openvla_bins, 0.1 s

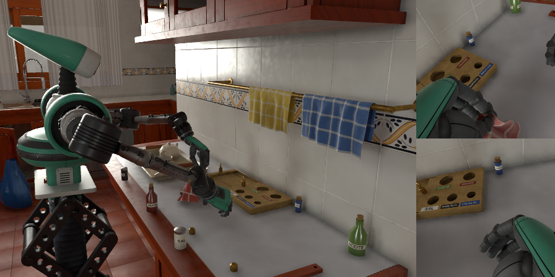R 17 222 1187, -28 52 81, 96 13 25, 36, tips 15 21 125, 21 72 125, 4 72 125, -12 72 122, -28 75 109. L -42 123 1366, -10 99 -11, -99 -10 5, 0, tips 17 -53 119, 24 -59 127, 3 -52 125, -13 -49 122, -28 -51 109. Base. Camera 591, -1 -97 -23

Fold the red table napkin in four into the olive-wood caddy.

128 127 130 132 122 128 94 128 128 128 128 127 128 128 128 128 128 128 128 128 128 128 128 125 127 128 132 129 0 128 128 128 128 128 128 128 128 128 128 128 128 128 128 128 128 128 128
